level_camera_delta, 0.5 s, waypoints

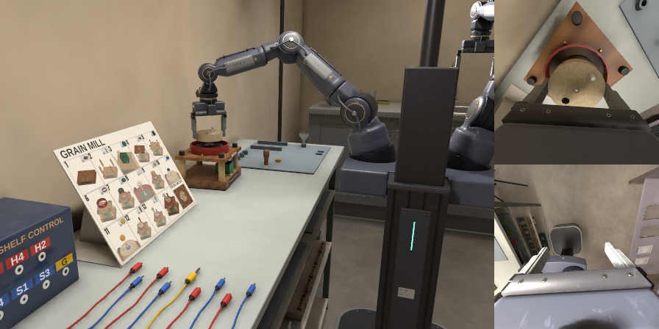R 878 75 1611, 0 100 0, 94 0 -35, 110. L -140 294 1491, 0 100 0, 92 0 38, 99. Base. Camera 474, 0 27 96, 100 0 0

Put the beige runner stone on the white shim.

R500500500 L500519500500500500488 B500500500
